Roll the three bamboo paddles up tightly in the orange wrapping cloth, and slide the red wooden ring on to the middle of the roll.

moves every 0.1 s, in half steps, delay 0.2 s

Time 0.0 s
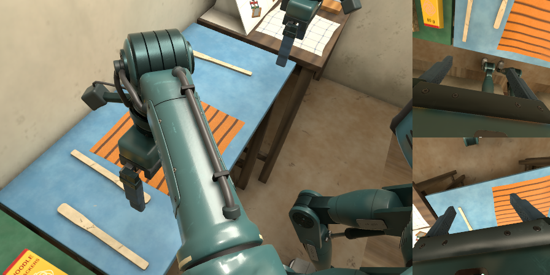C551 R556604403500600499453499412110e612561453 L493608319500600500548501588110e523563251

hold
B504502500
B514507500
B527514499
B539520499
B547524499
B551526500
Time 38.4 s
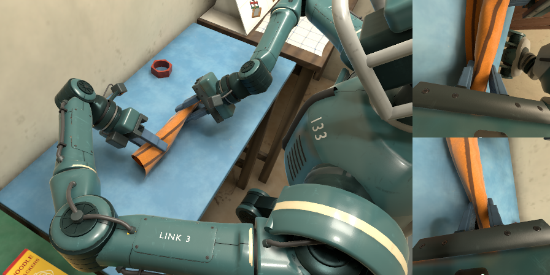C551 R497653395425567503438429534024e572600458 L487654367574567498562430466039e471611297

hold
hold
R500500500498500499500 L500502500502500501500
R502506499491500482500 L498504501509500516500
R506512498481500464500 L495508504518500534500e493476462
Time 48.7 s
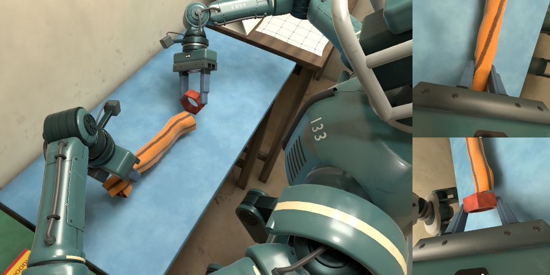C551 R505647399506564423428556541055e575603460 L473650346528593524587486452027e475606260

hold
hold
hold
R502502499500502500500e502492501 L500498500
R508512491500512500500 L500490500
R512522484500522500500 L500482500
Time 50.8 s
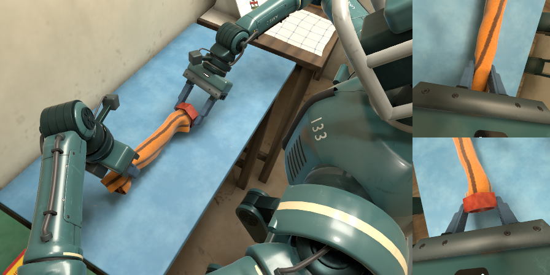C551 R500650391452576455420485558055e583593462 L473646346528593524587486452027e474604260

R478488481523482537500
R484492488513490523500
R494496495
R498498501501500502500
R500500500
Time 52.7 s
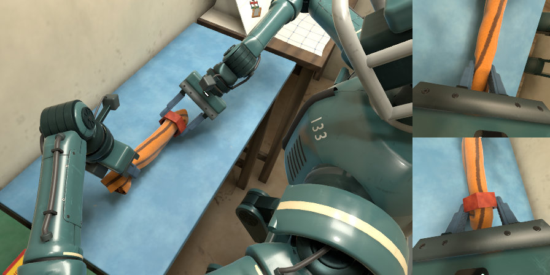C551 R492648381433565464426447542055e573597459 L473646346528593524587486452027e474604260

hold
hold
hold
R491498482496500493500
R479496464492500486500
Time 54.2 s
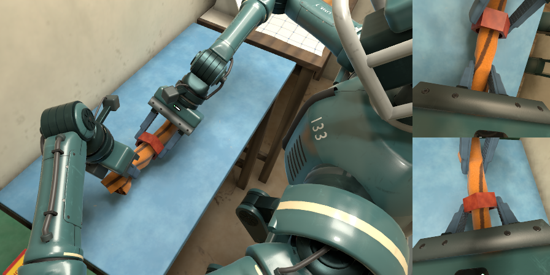C551 R481647362446572457418466546055e553595446 L473648346528593524587486452027e475605260

R500532500 L500536500
R500526500 L502530499
R500518500e498508499 L502520499
R500512500 L500512500
R500506500 L498508501
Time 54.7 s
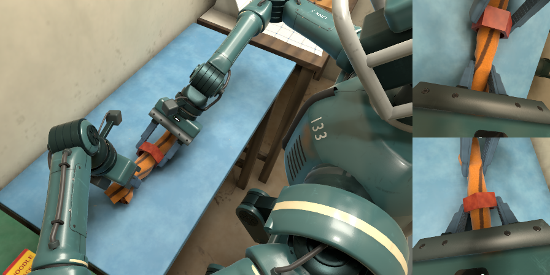C551 R481655361446572457418466546055e552600446 L473658346529593524586486452027e475608259

L500506500
hold
L500500500
hold
hold
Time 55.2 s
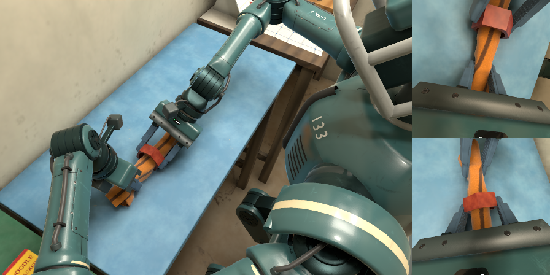C551 R481656361446572457418466546055e552600446 L473660346529593524586486452027e475609259

hold
R500502500500500500515 L500500500501500502523
hold
hold
hold
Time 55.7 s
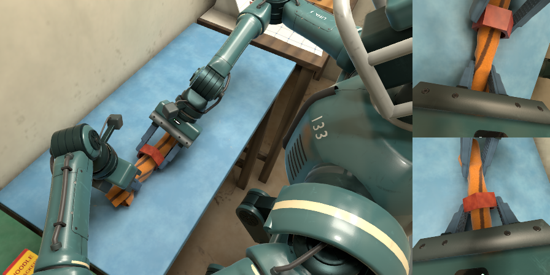C551 R481657361446572457418466546065e552600446 L473660346528593524587487452034e475609259

hold
hold
R506494505 L498492499
R517476514 L490468493
R530458525 L483444484
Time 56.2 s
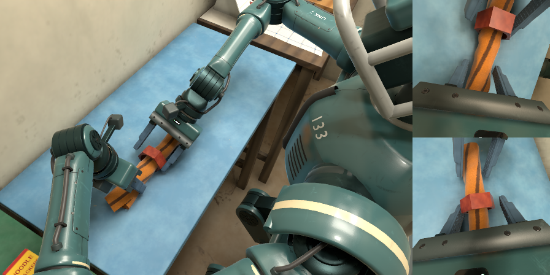C551 R481657361446572457418466546070e553600447 L473659346528593524587487452050e475609259

R537448533 L479430477
R538446539e552454529 L478424473
R536444546e561456530 L476420467
R534440553 L476414461
R536436560 L475408457
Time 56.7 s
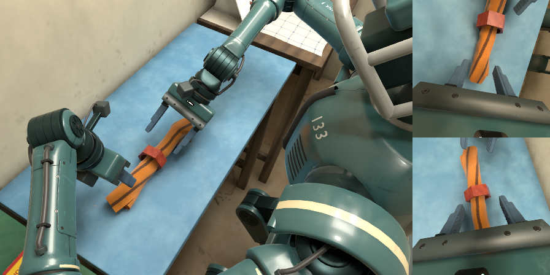C551 R490645370445572457418466546070e565590454 L468643341528593524587487452050e476603256

R538434566 L476418461
R538432566 L485452477
R533440557 L496486493e501486502
R518466532e540494507 L500502500498500501500
Re511496503
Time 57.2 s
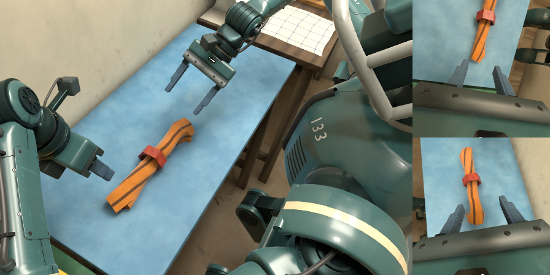C551 R500627387445572457418465546070e587586462 L463624332528593525587487452050e477597253

L500502500
hold
hold
hold
hold
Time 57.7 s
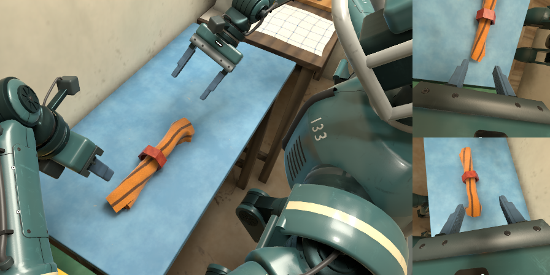C551 R501624389446572457418466546070e588585462 L463624332528593524587487452050e477596253

hold
hold
hold
hold
hold
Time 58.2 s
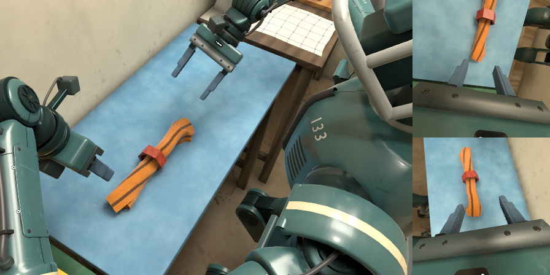C551 R501624389446572457418466546070e588585462 L463624332528593524587487452050e477596253

hold
hold
hold
hold
hold
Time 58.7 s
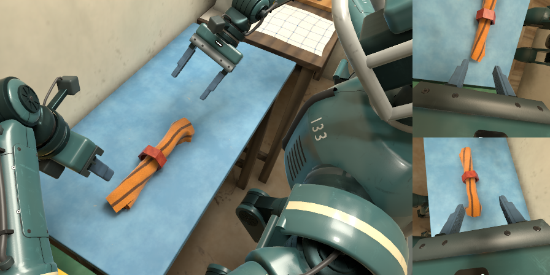C551 R501624389446572457418466546070e588585462 L463624332528593524587487452050e477596253

done
